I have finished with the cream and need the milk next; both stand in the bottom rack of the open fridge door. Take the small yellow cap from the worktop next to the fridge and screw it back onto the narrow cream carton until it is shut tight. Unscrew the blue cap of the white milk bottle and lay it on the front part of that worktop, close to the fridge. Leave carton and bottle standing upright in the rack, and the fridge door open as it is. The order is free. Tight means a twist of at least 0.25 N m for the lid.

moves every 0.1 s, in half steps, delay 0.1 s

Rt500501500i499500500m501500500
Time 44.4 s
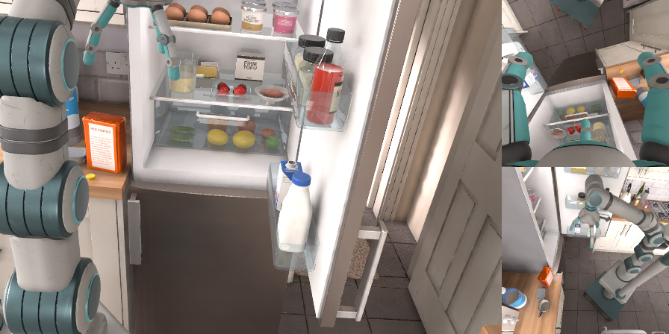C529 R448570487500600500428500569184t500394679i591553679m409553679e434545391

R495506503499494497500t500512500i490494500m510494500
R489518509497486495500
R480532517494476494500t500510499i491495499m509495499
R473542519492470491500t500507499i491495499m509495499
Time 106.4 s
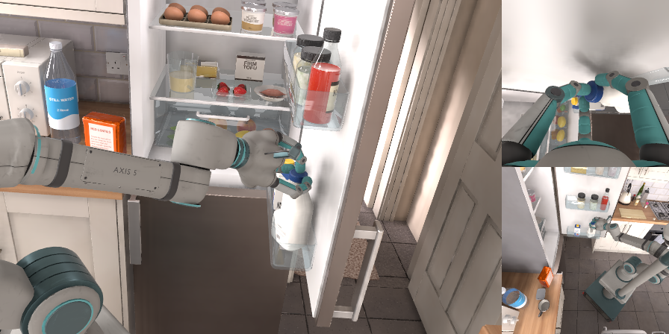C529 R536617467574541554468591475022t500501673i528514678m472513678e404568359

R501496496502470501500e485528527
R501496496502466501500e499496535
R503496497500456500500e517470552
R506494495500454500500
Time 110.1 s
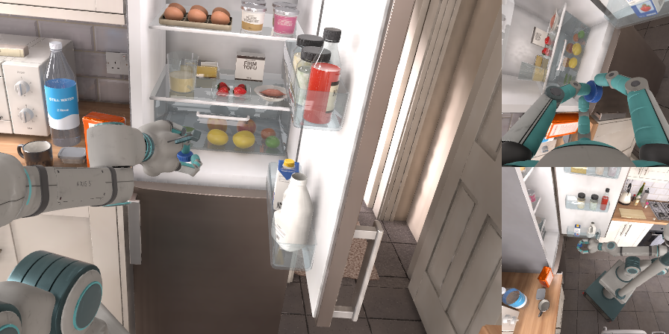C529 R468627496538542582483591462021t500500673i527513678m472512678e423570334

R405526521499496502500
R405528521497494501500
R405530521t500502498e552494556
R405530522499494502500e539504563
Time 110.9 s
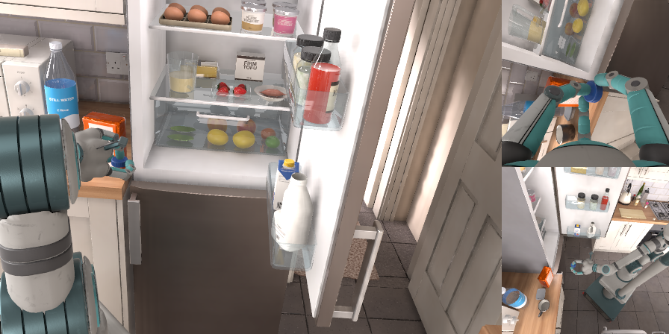C529 R426641506532543584485590460021t500500672i527513678m472512678e445562359

R411536535497492501500
R417536539499492502500
R419536546499490502500
R424538554497490501500
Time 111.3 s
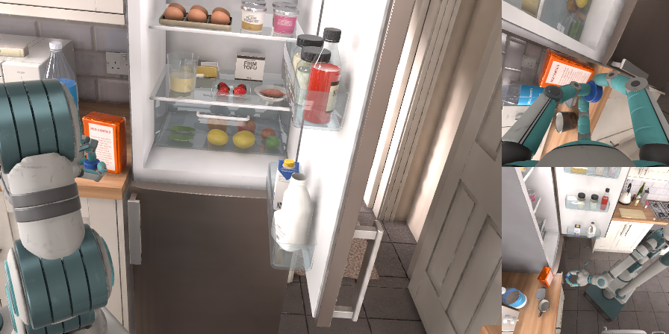C529 R406649514528544585486590458021t500501672i527513678m472512678e437560378

R435542561497490501500
R443542568497488501500
R450546572497488501500i485497494m515497494
R459544571499490502500
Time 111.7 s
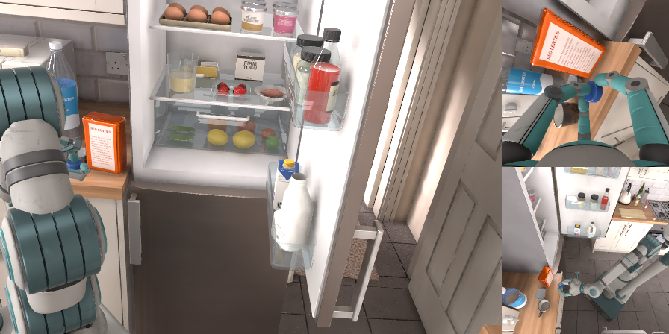C529 R390658528523546586489589455021t500500673i527513678m472512678e426563395

R473540561499492502500
R487530548499494502500
R499524535
R505514523
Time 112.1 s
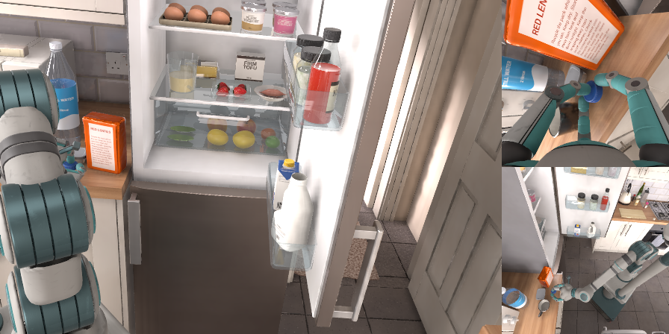C529 R383668541518547586491588453021t500500673i527513678m472512678e419569408

R505504510
R501500503
hold
hold
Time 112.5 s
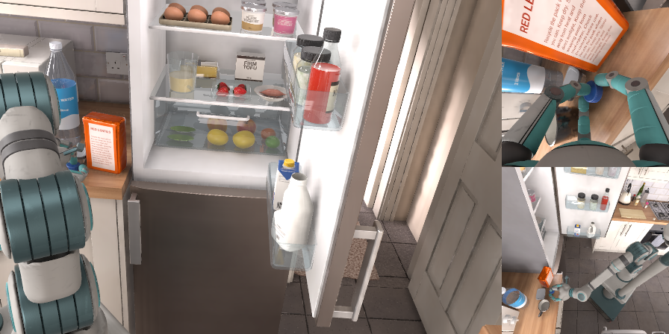C529 R383670544517547586491588454021t500501673i527513678m472512678e418571411

R501506498502498501500m515498494
R501512498
R501516498t500502499
R500514500
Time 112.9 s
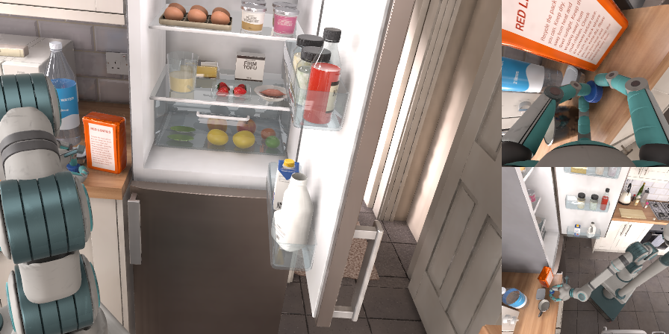C529 R383671544517547587491588454021t500501672i527513678m472512678e419571411

R500512500
R500506500
R500504500m516497494
hold
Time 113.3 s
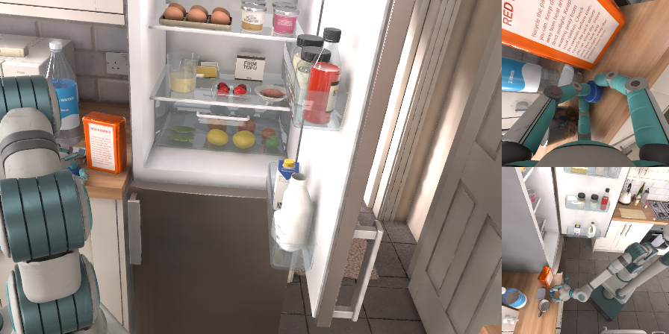C529 R383673544517547587491589454022t500501672i527513678m472513678e418572412

hold
Rm515497494
Rt500501500i489498496m512498496
R501502498i496499499m504499499
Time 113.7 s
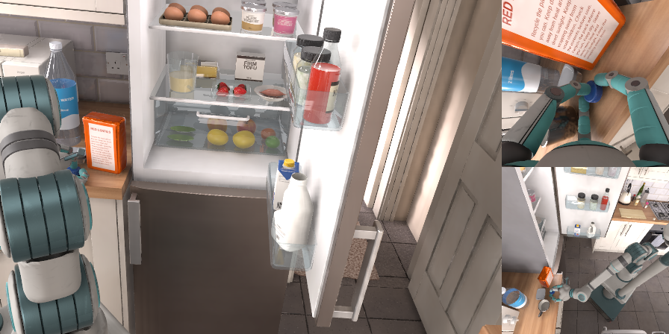C529 R383673544517547587491588454021t500500673i528513678m472513678e418572412

R501500498t500499500i501501500m499501500
R500498500t500497499i503502500m498502500
R500496500t500494499i504503500m496503500
R500492500t500472503i515511500m486510500
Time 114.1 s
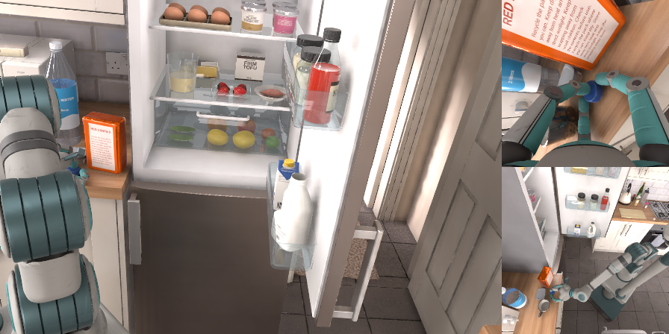C529 R383673544517547587491588454025t500498673i530513678m470514679e418572412

R500488500t500465505i521516500m480515500
R500482500t500471505i515512500m487510500
R499478496t500485503i510509500m496504500
R494466471t500494501i503503501m503499500
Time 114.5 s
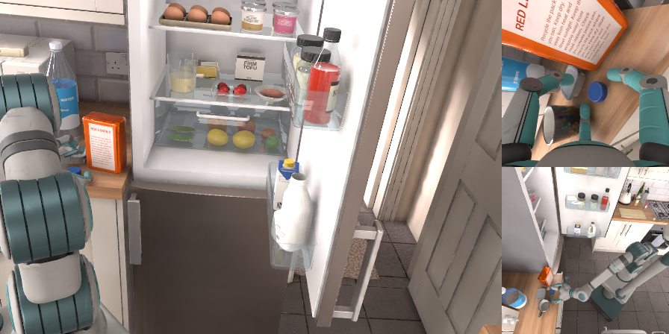C529 R383670544516547587491588454076t500464679i548527678m454526679e419571411

R490452444i497498501m506497500
R486448431i493495501m508496500
R487456427i491494500m509495500
R489464436i491495500
